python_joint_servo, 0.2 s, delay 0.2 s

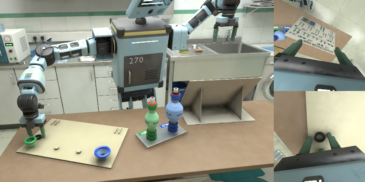R joints 90 87 -111 75 99 -59 -1, 309 -673 22, 0 1 -100, 23 97 0, 53. L joints 8 129 22 105 133 -94 25, 340 391 461, 0 0 -100, 0 100 0, 110. Torso joints 504. Base. Camera 1298 -424 700, -86 27 -43, 30 95 -1
right.servo_j([1.565, 1.514, -1.944, 1.315, 1.724, -1.024, -0.013])
right.gripper.move(0.053)
left.servo_j([0.137, 2.260, 0.388, 1.825, 2.315, -1.649, 0.442])
left.gripper.move(0.110)
torso.move(0.504)
base.move(0.000, 0.000, 0.000)

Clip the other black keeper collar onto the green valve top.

right.gripper.move(0.024)
